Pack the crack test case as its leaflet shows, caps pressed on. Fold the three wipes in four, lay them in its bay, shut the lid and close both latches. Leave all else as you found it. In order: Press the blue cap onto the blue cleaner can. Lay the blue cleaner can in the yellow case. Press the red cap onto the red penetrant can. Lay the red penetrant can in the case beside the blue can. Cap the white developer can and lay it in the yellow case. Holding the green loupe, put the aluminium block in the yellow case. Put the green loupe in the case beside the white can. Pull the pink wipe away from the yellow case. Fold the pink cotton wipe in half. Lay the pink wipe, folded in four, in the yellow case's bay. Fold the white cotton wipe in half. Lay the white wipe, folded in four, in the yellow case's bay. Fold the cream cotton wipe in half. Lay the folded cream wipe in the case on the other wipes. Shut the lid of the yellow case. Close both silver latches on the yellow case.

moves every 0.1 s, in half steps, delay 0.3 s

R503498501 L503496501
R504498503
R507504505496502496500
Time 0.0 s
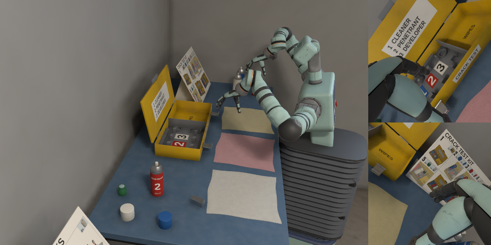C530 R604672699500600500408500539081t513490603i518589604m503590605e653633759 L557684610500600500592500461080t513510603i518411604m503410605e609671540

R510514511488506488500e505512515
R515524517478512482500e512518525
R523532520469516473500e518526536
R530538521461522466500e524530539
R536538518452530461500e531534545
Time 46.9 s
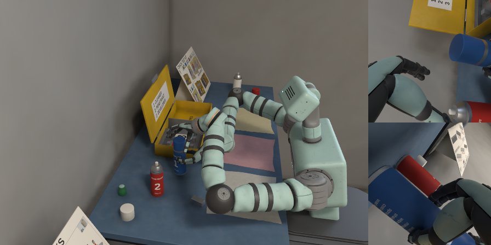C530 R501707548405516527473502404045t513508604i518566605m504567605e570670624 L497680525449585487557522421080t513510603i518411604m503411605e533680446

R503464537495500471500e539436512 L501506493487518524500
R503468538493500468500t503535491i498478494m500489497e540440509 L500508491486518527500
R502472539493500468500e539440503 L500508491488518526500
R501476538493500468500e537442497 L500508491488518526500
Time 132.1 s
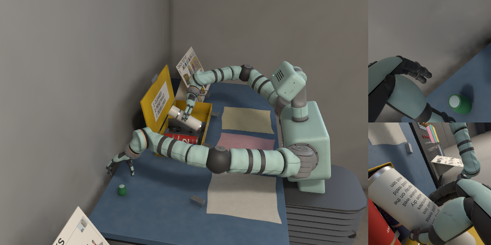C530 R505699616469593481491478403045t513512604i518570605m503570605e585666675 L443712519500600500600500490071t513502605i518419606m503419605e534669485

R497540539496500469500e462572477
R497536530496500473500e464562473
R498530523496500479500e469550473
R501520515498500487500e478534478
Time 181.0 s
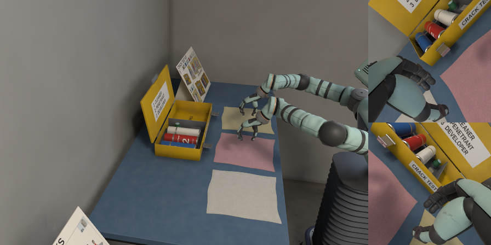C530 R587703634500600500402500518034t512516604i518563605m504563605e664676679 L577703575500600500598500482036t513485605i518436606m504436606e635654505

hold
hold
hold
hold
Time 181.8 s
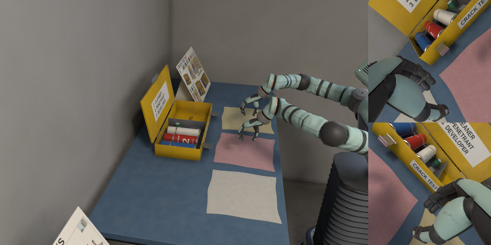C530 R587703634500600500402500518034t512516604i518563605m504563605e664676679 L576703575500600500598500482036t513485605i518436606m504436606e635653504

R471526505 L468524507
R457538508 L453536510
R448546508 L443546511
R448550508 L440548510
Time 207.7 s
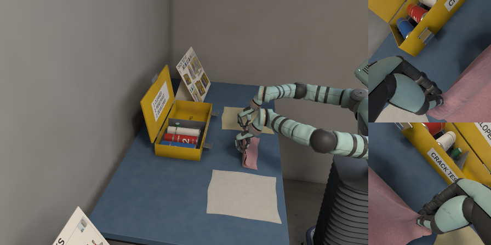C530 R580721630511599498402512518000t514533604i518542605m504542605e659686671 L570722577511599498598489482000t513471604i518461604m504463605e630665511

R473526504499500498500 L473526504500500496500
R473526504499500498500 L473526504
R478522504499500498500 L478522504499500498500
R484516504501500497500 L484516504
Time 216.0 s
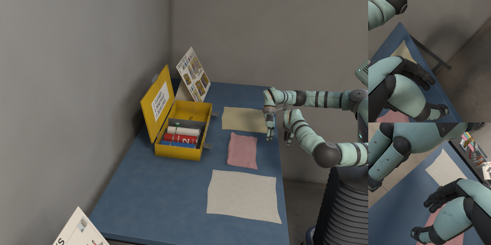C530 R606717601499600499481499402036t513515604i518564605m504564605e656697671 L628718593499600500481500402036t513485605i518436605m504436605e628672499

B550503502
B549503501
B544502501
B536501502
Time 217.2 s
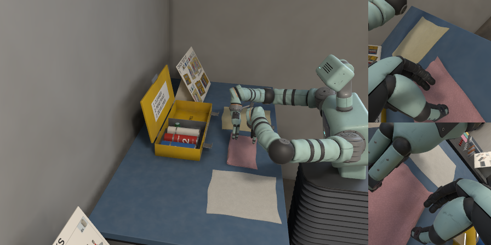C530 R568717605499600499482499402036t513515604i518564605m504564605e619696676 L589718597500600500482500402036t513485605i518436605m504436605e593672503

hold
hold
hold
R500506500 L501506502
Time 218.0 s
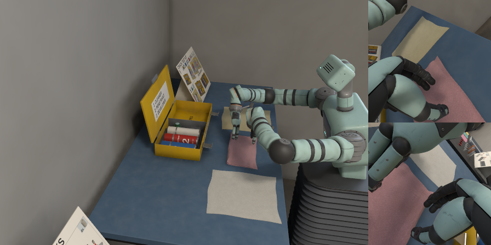C530 R567719605500600499482499402036t513515604i518564605m504564605e620698676 L588720598500600500482500402036t513485605i518436605m504436605e592673504

R502540499502502499500 L501538506500502500500
R502534499 L504532503
R502528499 L502526499
R502518499 L502518499501500502500
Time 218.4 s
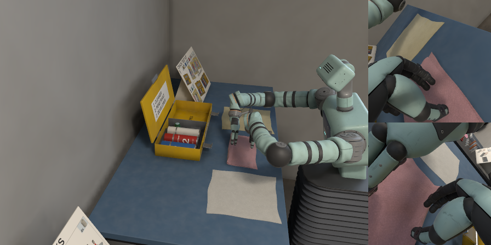C530 R567728605500600500479500402036t513515604i518564605m504564605e621703675 L588728600501600500480500402036t513485605i518436605m504436605e591679506

R503508501 L503508501
R504502500 L503502501
hold
hold
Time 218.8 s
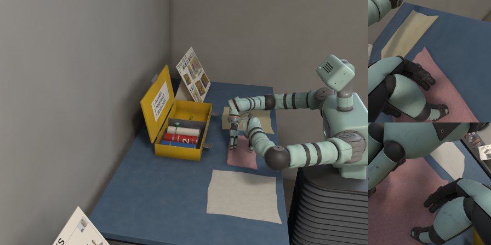C530 R566734605501600500479500402036t513515604i518564605m504564605e622706675 L588734600500600500479500402036t513485605i518436605m504436605e591682506

hold
L502498499
R502498499 L502500499
R502500499 L502502499
L503504501
L503502501
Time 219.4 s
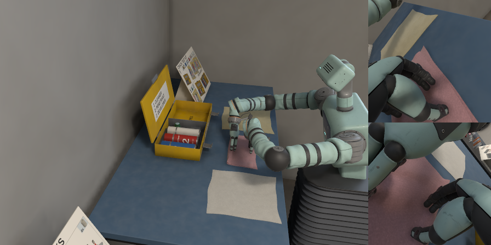C530 R567734605500600500479500402036t513515604i518564605m504564605e622706675 L588734600500600500479500402036t513485605i518436605m504436605e591682506

R503500501 L502502499
L502502499
hold
R500498500
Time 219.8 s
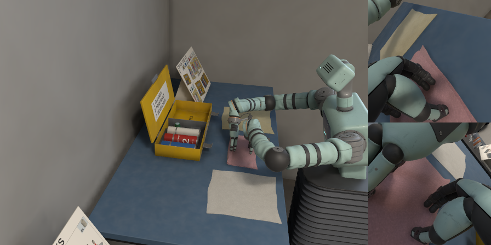C530 R567735605500600500479500402036t513515604i518564605m504564605e622707675 L588735600500600500479500402036t513485605i517436605m504436605e591683506

R502500499
R502500499t500505500i500495500m500495500 Lt500495500i500504500m500505500
hold
Ri500495500m500495500 Lt500495500i500504500
R503502501t500504500i500495500m500495500 Lt500495500i500504500m500505500
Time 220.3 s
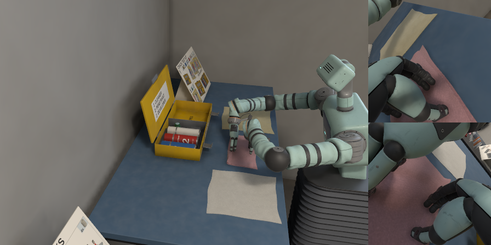C530 R567735605500600500479500402036t513515604i518563605m504563605e622707675 L588735600500600500479500402036t513485605i517436605m504437605e591683506

Ri500495500m500495500 Lt500495500i500504500m500505500
Rt500504500i500495500m500495500 Lt500495500i500504500
Rt500504500i500494500m500495500 Lt500495500i500504500m500505500
Rt500504500i500494500m500495500 Lt500494500i500504500m500505500
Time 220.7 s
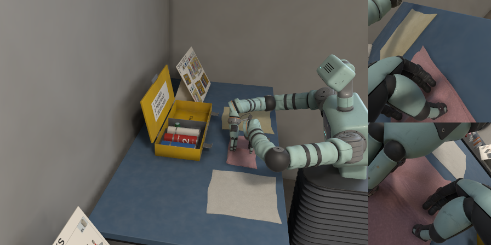C530 R567735605500600500479500402026t513520604i518558605m504558605e622707675 L588735600500600500479500402027t512481605i517441605m504442605e591683506

Rt500505500i500494500m500495500 Li500504500m500505500
Rt500505500i500494500m500495500 Lt500494500i500504500m500505500
Rt500505500i500493500m500495500 L502500499t501494499i500504500m500505500
Rt500505500i500493500m500495500 Lt501494499i500504500m500505500
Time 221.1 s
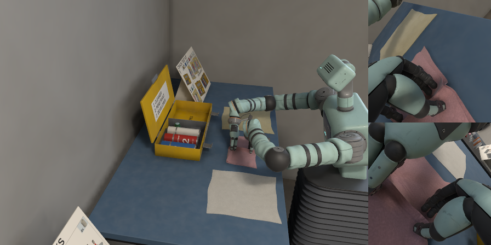C530 R567735605500600500479500402017t513523605i518552606m504552605e622707675 L588735600500600500479500402017t512477605i517446605m504448605e591683506

R501502502t500506500i500492499m500495500 L501502502t501494500i500504500m500505500
Rt500506500i500491498m500494500 Li500504500m500505500
Rt500506500m500494500 L502502499t500495500i500505500m500505500
Rt500507499m500494499 Lt500493500i500505500m500506500
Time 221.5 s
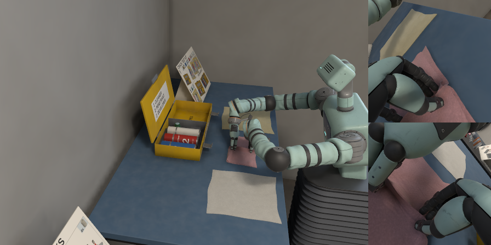C530 R567735605500600500479500402006t513527605i518547607m504546606e622707675 L588735600500600500479500402007t513472604i517450605m504453605e591683506

Rt500509497i499495498m500497498 Lt500497499i500506499m500506499
Rt502522492i498487494m500493496 Li500507499m500502499
Rt503532484i496480489m501490493 Li500507498
Rt504534482i497477487m501488493
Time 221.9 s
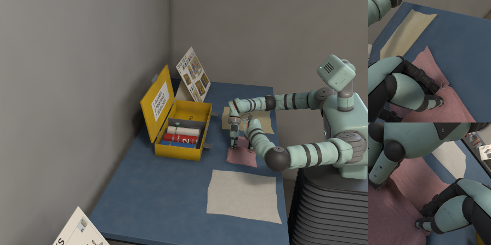C530 R567735605500600500479500402000t513530606i518541605m504542606e622707675 L588735600500600500479500402003t512471606i517453606m504457607e591683506

Rm502490494 Lt501489497m500504498
Lt502477492i499512495m500508496
Lt504467484i498519490m501512493
Lt505465482i497521489m501513493
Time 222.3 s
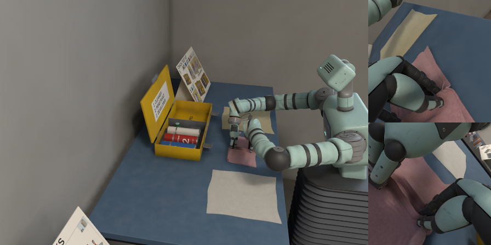C530 R567735605500600500479500402000t513532605i518541605m502539604e622707675 L588735600500600500479500402002t512472605i518457606m504457606e591683506

hold
R500502500
hold
hold
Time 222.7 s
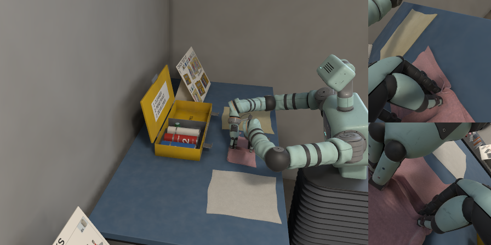C530 R567735605500600500479500402000t512533605i518541605m502539604e622707675 L588735600500600500479500402000t512470605i518458605m503458606e591683506

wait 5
L502502499
R500500500 L502500499
R500496500 L502496499
R500488500 L502490499
R502480499 L504482498
R504470500 L504472498
R504464500 L504464500
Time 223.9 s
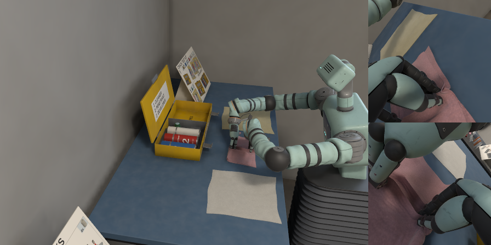C530 R567735605501600500479500402000t512533605i518541605m502539604e622706675 L588734600500600500479500402000t512469605i518458605m504457606e591682506

R503460501 L504460500
R500456500 L502458499
R500454500 L502454499
R502452499 L502452499
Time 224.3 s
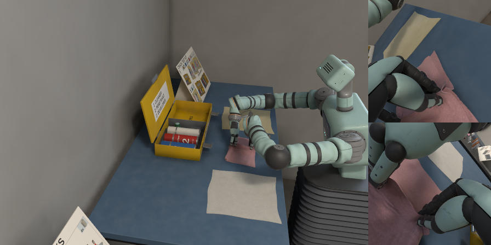C530 R567729605500600500479500402000t512533605i518541605m502539604e621702676 L588728600500600500479500402000t512469605i518458605m505457606e591678506

R503450501 L503450501
R503448501 L503448501
R502446499 L503448501
R502446499 L504450498
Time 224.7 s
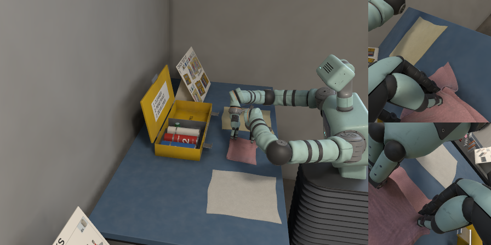C530 R567719605500600500479500402000t512533605i518541605m502539604e619696676 L588719600500600500479500402000t512469605i518458605m505457606e592673506

R503448501 L502448499
R503450501 L502448499
R502454499 L503456501
R502464499 L503466501
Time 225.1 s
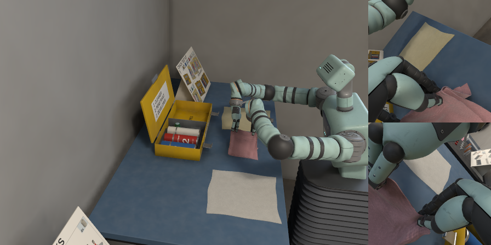C530 R567707605500600500479500402000t512533605i518541605m502539604e618688675 L588708600500600500479500402000t512469605i518458605m505457606e592667506

R503476501 L502476499
R503484501 L502484499
hold
hold
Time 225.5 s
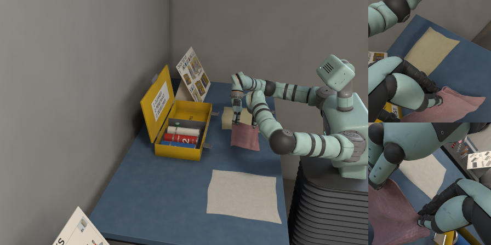C530 R567699605500600500479500402000t512533605i518541605m502539604e617683674 L588699600500600500479500402000t512469605i518458605m505457606e593663507

hold
hold
hold
hold
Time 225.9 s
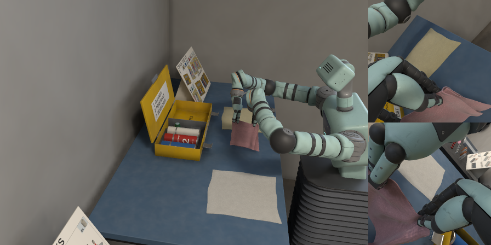C530 R567698605500600500479500402000t512533605i518541605m502539604e617683674 L588698600500600500479500402000t512469605i518458605m505457606e593663507

hold
hold
hold
hold
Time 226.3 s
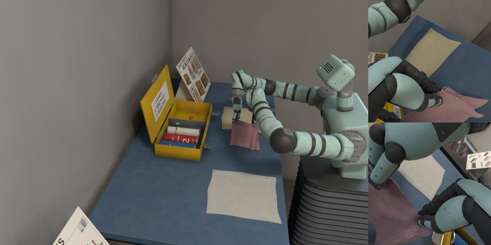C530 R567698605500600500479500402000t512533605i518541605m502539604e617683674 L588698600500600500479500402000t512469605i518458605m505457606e593663507

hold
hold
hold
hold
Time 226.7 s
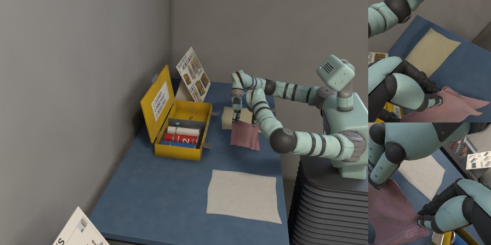C530 R567698605500600500479500402000t512533605i518541605m502539604e617683674 L588698600500600500479500402000t512469605i518458605m505457606e593663507

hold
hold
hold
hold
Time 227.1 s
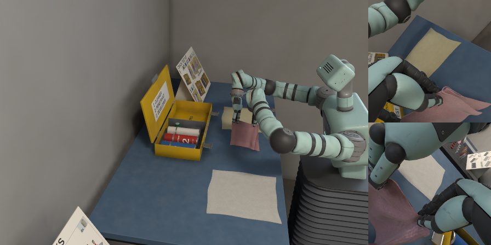C530 R567698605500600500479500402000t512533605i518541605m502539604e617683674 L588698600500600500479500402000t512469605i518458605m505457606e593663507

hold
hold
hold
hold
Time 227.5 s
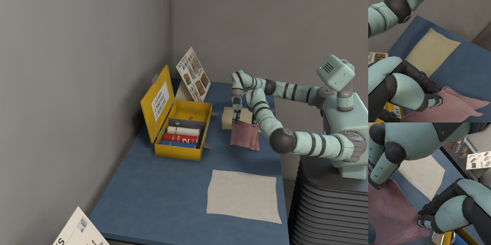C530 R567698605500600500479500402000t512533605i518541605m502539604e617683674 L588698600500600500479500402000t512469605i518458605m505457606e593663507

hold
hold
R501494502 L502494504
R499492507 L499492507
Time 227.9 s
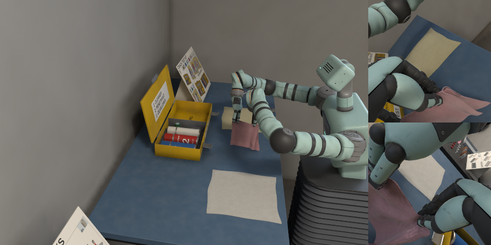C530 R567698605500600500479500402000t512533605i518541605m502539604e617683674 L588698600500600500479500402000t512469605i518458605m505457606e593663507

R496490515 L496490515
R493486521 L493486521
R487482529 L488482530500498500500e495488536
R484478535501498502500 L486480536
R483476538 L486478538
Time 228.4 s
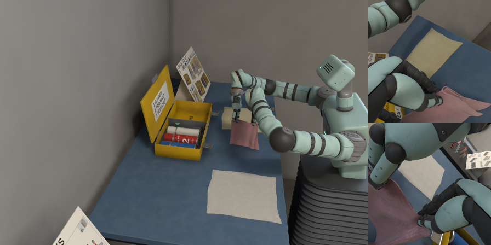C530 R566697607500600500479500402000t512533605i518541605m502539604e618682675 L587697602500600500479500402000t512469605i518458605m505457606e592662510

R484478539 L484478539501498502500
R486478538500498500500 L484478539
R485476537 L484478539500498500500
R483478538 L486478538
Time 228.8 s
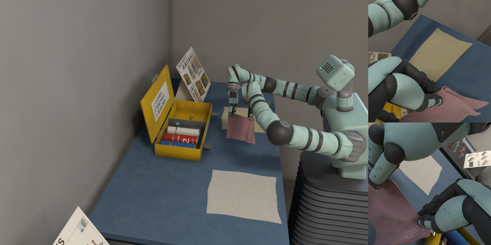C530 R562693615500600500480500402000t512533605i518541605m502539604e618679676 L583693611500600500480500402000t512469605i518458605m505457606e592659519

R483478538 L486476538501498502500
R485476537501498502500 L484478539
R485478537 L483478538501498502500
R485478537 L485478537
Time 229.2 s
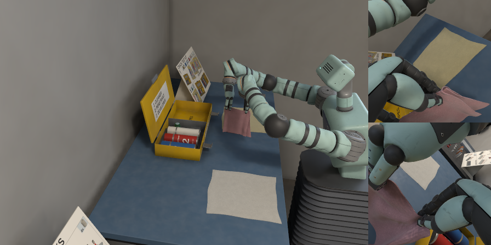C530 R558688624500600500481500402000t512533605i518541605m502539604e618675676 L579689620501600499481500402000t512469605i518458605m505457606e592658530

R484476535 L486478538501498502500
R484478535501498502500 L484476539
R486478534 L485476537501498502500
R488480530 L488480530501498502500e516510555
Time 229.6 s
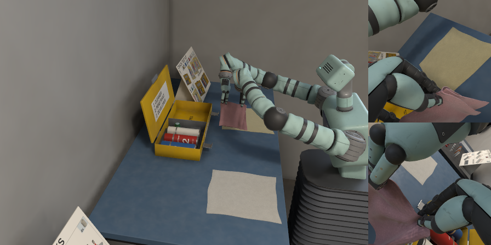C530 R553684632500600500482500402000t512533605i518541605m502539604e618671674 L575684628500600499482500402000t512469605i518458605m505457606e594657542

R491484522 L491486522e513514549
R495488513 L494490514e512514537
R499492507 L499492507500498500500
L501496502
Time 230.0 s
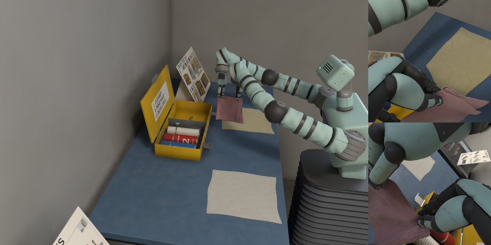C530 R550680640499600500483499401000t512533605i518541605m502539604e617666670 L571680636500600499483499402000t512469605i518458605m505457606e598657553

hold
hold
hold
hold
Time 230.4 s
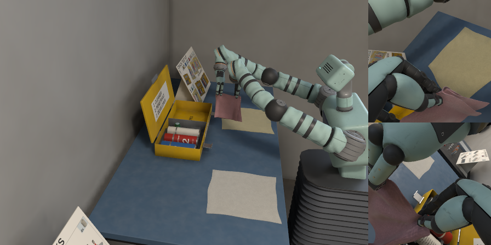C530 R549679642499600500483500401000t512533605i518541605m502539604e617665668 L570680638501600499483499401000t512469605i518458605m505457606e599658556

hold
R504498496 L504496494
hold
hold
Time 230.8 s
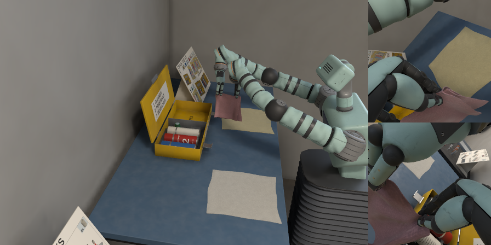C530 R549679642499600500483500401000t512533605i518541605m502539604e617665669 L570679638500600499483499401000t512469605i518458605m505457606e599658556

R504496496
L503498496
hold
R505498497500498500500 B504497500
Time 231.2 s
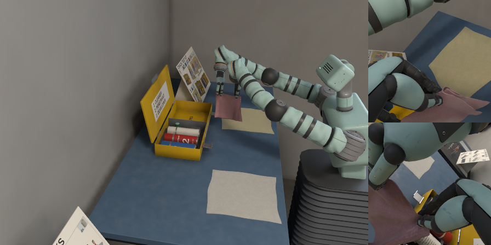C530 R549679642499600500483500401000t512533605i518541605m502539604e617665669 L570679638500600499483499401000t512469605i518458605m505457606e598658556

B513491500
B523484500
B532477500
B540471500
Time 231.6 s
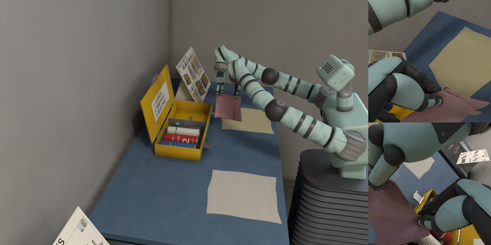C530 R548678642499600500484500401000t512533605i518541605m502539604e614665670 L569679638500600500483500401000t512469605i518458605m505457606e596658558

B546467499
B549465499
B550464500
B549464500
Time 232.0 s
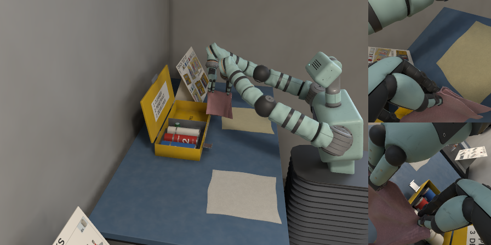C530 R535679656499600500484500401000t512533605i518541605m502539604e600665685 L555680652500600499483499401000t512469605i518458605m505457606e582658573

B546466500
B541470500
B534476499
B526482499
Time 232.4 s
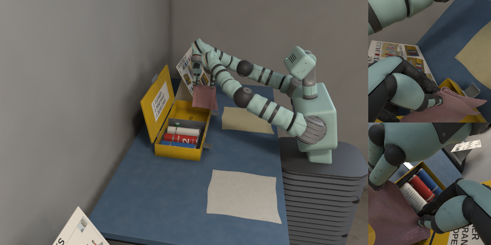C530 R516679676499600500484500401000t512533605i518541605m502539604e582665705 L537680672500600499483499401000t512469605i518458605m505457606e564658592

B515489500
hold
hold
hold
